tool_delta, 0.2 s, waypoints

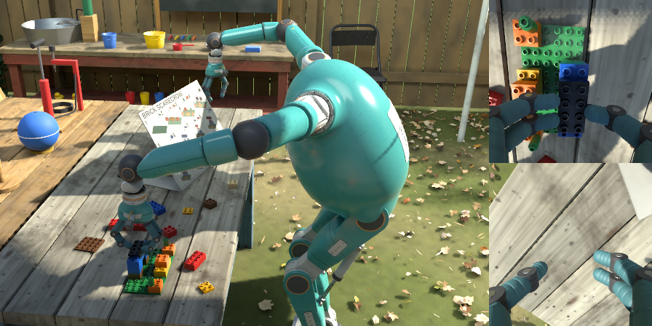R -122 737 2222, -1 100 0, -76 -1 -65, 54, tips 0 -36 146, 12 35 147, -12 35 146. L -278 816 1187, -3 100 -1, -100 -2 8, 25, tips 0 23 130, 12 -19 130, -12 -19 130. Base. Camera 887, 0 43 90, 100 0 0

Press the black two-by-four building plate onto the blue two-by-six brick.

R500500500500500500499t500500500i500500500m500500500 L500500510500500500485t500493497i500507497m500507497 B500500500
